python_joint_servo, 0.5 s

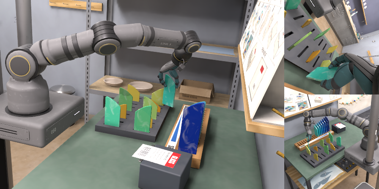R joints -12 64 47 44 -6 86 -130, 469 346 136, 20 28 -94, -95 30 -11, 42, tips 13 11 105, 17 58 104, 3 73 106. Torso joints 582. Base. Camera 652 -805 498, -23 91 -34, 96 27 8
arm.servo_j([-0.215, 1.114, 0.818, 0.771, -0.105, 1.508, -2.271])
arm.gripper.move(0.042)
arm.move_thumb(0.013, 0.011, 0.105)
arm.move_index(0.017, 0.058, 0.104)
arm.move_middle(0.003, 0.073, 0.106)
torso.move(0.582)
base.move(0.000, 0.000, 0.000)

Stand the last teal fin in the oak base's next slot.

arm.servo_j([-0.177, 1.086, 0.751, 0.778, -0.051, 1.251, -1.930])
arm.gripper.move(0.028)
arm.move_thumb(0.012, 0.026, 0.103)
arm.move_middle(0.003, 0.058, 0.103)
